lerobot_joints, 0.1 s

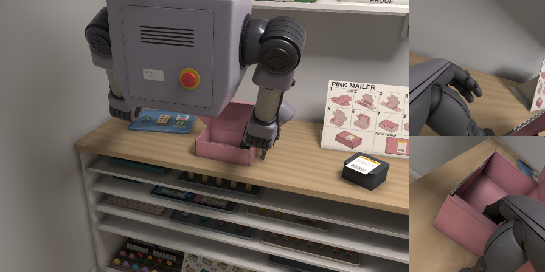R joints 23 -9 71 27 -94 -85, 491 -102 878, -4 -3 -100, -1 100 -3, 56, tips 15 10 124, 24 84 125, 5 79 124, -14 84 121, -36 84 110. L joints 26 14 66 82 -66 -2, 605 167 1006, -12 -92 -37, -99 12 0, 51, tips 15 -15 125, 23 -80 126, 5 -80 126, -14 -80 122, -35 -81 110. Torso joints 680. Base. Camera -786 -328 1593, 85 29 -44, 33 -94 1
{"right_j1.pos": 22.7, "right_j2.pos": -9.0, "right_j3.pos": 70.9, "right_j4.pos": 27.0, "right_j5.pos": -93.8, "right_j6.pos": -84.7, "right_grip.pos": 59, "right_thumb_x.pos": 14.7, "right_thumb_y.pos": 10.2, "right_thumb_z.pos": 124.4, "right_index_x.pos": 23.9, "right_index_y.pos": 84.2, "right_index_z.pos": 125.3, "right_middle_x.pos": 5.0, "right_middle_y.pos": 79.1, "right_middle_z.pos": 124.5, "right_ring_x.pos": -14.1, "right_ring_y.pos": 83.9, "right_ring_z.pos": 121.4, "right_little_x.pos": -35.9, "right_little_y.pos": 84.2, "right_little_z.pos": 109.5, "left_j1.pos": 26.0, "left_j2.pos": 14.0, "left_j3.pos": 66.3, "left_j4.pos": 82.3, "left_j5.pos": -66.0, "left_j6.pos": -1.9, "left_grip.pos": 53, "left_thumb_x.pos": 14.9, "left_thumb_y.pos": -14.6, "left_thumb_z.pos": 124.5, "left_index_x.pos": 23.5, "left_index_y.pos": -80.1, "left_index_z.pos": 125.6, "left_middle_x.pos": 5.0, "left_middle_y.pos": -80.4, "left_middle_z.pos": 125.5, "left_ring_x.pos": -13.8, "left_ring_y.pos": -80.4, "left_ring_z.pos": 121.5, "left_little_x.pos": -35.1, "left_little_y.pos": -80.6, "left_little_z.pos": 109.7, "t1.pos": 680.1, "forward.pos": 0.0, "left.pos": 0.0, "turn_left.pos": 0.0}

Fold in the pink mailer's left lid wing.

{"right_j1.pos": 22.5, "right_j2.pos": -9.0, "right_j3.pos": 70.1, "right_j4.pos": 25.8, "right_j5.pos": -93.4, "right_j6.pos": -84.7, "right_grip.pos": 59, "right_thumb_x.pos": 14.8, "right_thumb_y.pos": 10.4, "right_thumb_z.pos": 124.4, "right_index_x.pos": 23.9, "right_index_y.pos": 82.7, "right_index_z.pos": 125.3, "right_middle_x.pos": 5.0, "right_middle_y.pos": 82.0, "right_middle_z.pos": 126.5, "right_ring_x.pos": -14.5, "right_ring_y.pos": 83.4, "right_ring_z.pos": 121.4, "right_little_x.pos": -35.4, "right_little_y.pos": 83.4, "right_little_z.pos": 109.5, "left_j1.pos": 15.5, "left_j2.pos": 13.1, "left_j3.pos": 81.7, "left_j4.pos": 78.3, "left_j5.pos": -60.8, "left_j6.pos": 5.9, "left_grip.pos": 54, "left_thumb_x.pos": 15.0, "left_thumb_y.pos": -13.9, "left_thumb_z.pos": 124.5, "left_index_x.pos": 23.2, "left_index_y.pos": -79.8, "left_index_z.pos": 125.6, "left_middle_x.pos": 5.0, "left_middle_y.pos": -79.9, "left_middle_z.pos": 125.8, "left_ring_x.pos": -13.5, "left_ring_y.pos": -80.1, "left_ring_z.pos": 121.4, "left_little_x.pos": -35.5, "left_little_y.pos": -80.5, "left_little_z.pos": 109.7, "t1.pos": 679.7, "forward.pos": 0.0, "left.pos": -0.1, "turn_left.pos": 0.0}
